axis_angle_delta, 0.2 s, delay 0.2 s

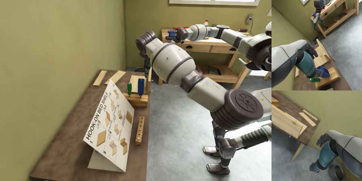R 682 -470 165, 1 -1 -100, 100 0 1, 90, tips 21 3 153, 30 113 155, 6 113 154. L 835 40 292, 6 0 -100, 0 100 0, 58, tips 21 -19 153, 30 -97 155, 6 -97 154. Base. Camera 812 788 727, 10 -78 -62, -99 -13 1

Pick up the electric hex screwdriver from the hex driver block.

right position: 0.0 0.0 0.0; gripper: 9.1; thumb: 0.0 0.0 0.0; index: 0.0 0.0 0.0; middle: 0.0 0.0 0.0
left position: 2.2 0.7 -3.5; rotation: 0.06 0.95 0.29 3.7; gripper: 5.8; index: 0.0 0.0 0.0; middle: 0.0 0.0 0.0
base: 0.0 0.0 0.0
